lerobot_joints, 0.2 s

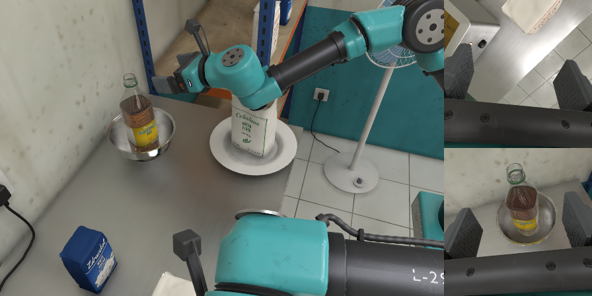R joints -18 41 83 -112 38 -73, 856 -86 325, 92 -19 -33, -21 -98 0, 94. L joints 7 15 77 -3 61 105, 627 452 339, 44 -22 -87, -84 -46 -30, 94. Camera 539 576 820, 20 -66 -72, -96 -27 -1
{"right_j1.pos": -18.2, "right_j2.pos": 41.3, "right_j3.pos": 82.5, "right_j4.pos": -112.4, "right_j5.pos": 38.0, "right_j6.pos": -72.5, "right_grip.pos": 100, "left_j1.pos": 6.5, "left_j2.pos": 15.5, "left_j3.pos": 77.1, "left_j4.pos": -2.9, "left_j5.pos": 61.2, "left_j6.pos": 104.6, "left_grip.pos": 100}

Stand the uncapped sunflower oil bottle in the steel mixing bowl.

{"done": true}
